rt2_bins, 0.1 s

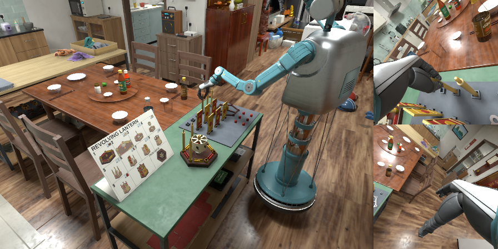R 460 -109 691, 0 0 -100, 100 0 0, 96, tips 15 -12 123, 21 106 124, 4 106 125. L 580 393 143, 2 3 -100, -57 -82 -4, 5, tips 17 -40 124, 22 -60 126, 4 -60 127. Base. Camera -550 1433 927, 65 -51 -55, -62 -79 0

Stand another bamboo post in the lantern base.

0 128 128 128 128 128 128 0 128 128 128 128 128 128 128 128 128 128 128 129 128 128 128 255 127 129 128 128 128 128 128 128 128 128 128 128
